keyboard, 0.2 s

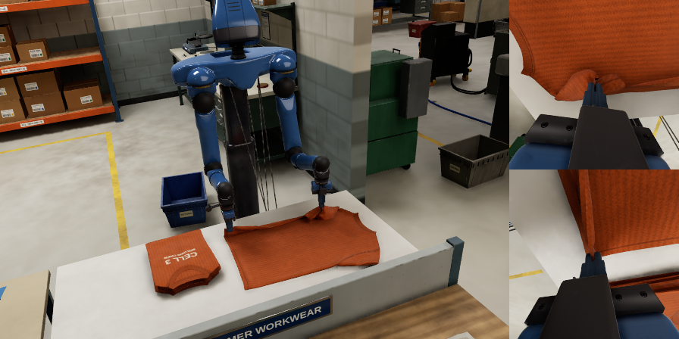R -214 1158 1697, -1 100 5, 27 5 -96, 4. L 240 1105 1778, -1 100 1, -100 -1 -2, 2. Base. Camera 2022, -4 45 89, 100 8 0

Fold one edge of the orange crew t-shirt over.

R> d3 f2 s11 i2 j1 z2 L> d4 f3 s21 e3 x1
